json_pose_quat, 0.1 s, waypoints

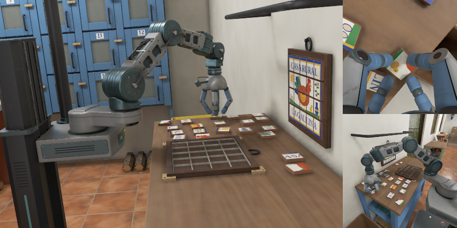R 567 260 858, 0 0 -100, 22 98 0, 41, tips 0 -30 157, 30 0 157, 0 30 157, -30 0 157. Base. Camera 354 -1337 1224, 1 97 -22, 100 -3 -8
{"arm": {"position": [0.567, 0.260, 0.858], "rotation": [0.002, -0.109, -0.994, -0.001], "gripper": 0.041, "thumb": [0.000, -0.030, 0.157], "index": [0.030, 0.000, 0.157], "middle": [0.000, 0.030, 0.157], "ring": [-0.030, 0.000, 0.157]}, "base": [0.000, 0.000, 0.000]}

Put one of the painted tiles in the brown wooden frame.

{"arm": {"position": [0.567, 0.261, 0.854], "index": [0.031, 0.000, 0.158], "middle": [0.000, 0.030, 0.158], "ring": [-0.031, 0.000, 0.158]}}
